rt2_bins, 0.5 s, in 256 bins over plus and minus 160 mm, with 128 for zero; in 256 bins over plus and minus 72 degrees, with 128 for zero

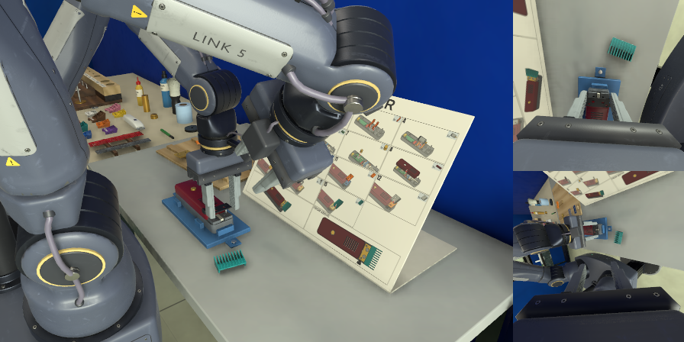R 283 -265 240, 0 71 -71, 0 -71 -71, 46. L 336 -71 66, 0 1 -100, -100 0 0, 43. Base. Camera 17 -665 469, 50 74 -44, 82 -57 -3

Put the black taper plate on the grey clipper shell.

0 128 129 128 128 128 128 149 128 128 127 128 128 128 178 128 128 128
